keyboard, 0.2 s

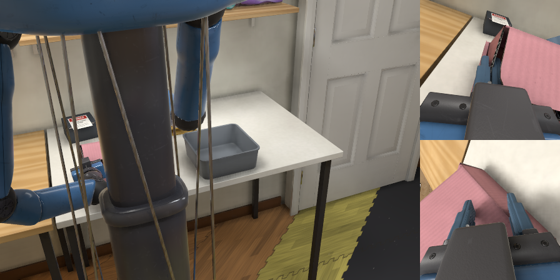R -358 710 1328, -72 64 -26, 25 59 77, 54. L -432 700 1159, -40 12 91, 90 -12 42, 6. Base. Camera 1584, -1 48 88, 100 3 0

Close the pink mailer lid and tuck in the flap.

R> x1 L> z14
